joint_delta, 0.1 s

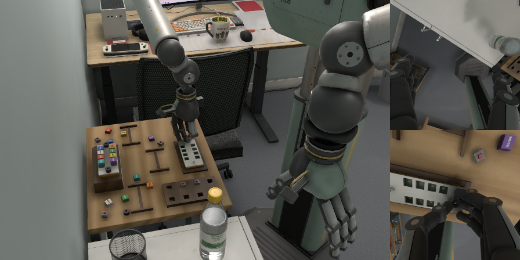R joints 69 53 -115 124 -60 -33 -105, 303 -239 856, 0 0 -100, -18 -98 0, 9, tips 0 -12 143, 23 8 144, 0 14 147, -23 8 144. L joints -51 133 38 114 -61 15 -120, 484 309 1095, 0 0 -100, 0 -100 0, 126, tips 0 76 145, 23 -74 147, 0 -74 147, -23 -74 147. Torso joints 871. Camera 935 525 1629, -53 -60 -60, -76 65 1

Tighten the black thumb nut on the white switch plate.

R482503520500489491783491t500513494i500495498m500487495r500496498 L499500500500500500500500
